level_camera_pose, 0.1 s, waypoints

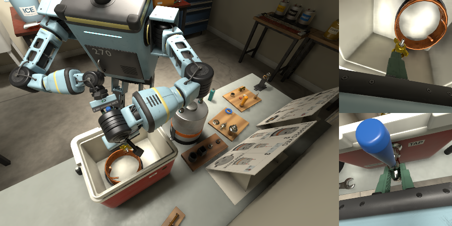R -227 629 463, 36 73 -57, -83 -2 -56, 21. L -137 574 334, -5 95 32, -81 15 -56, 0. Base. Camera 1542, 4 76 65, 100 -6 0
R443657366536573443417498444021 L466643333495595532419515444000 B500500500

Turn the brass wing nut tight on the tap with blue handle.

R443657366537574444417499444000 L459644329491595530418510444000
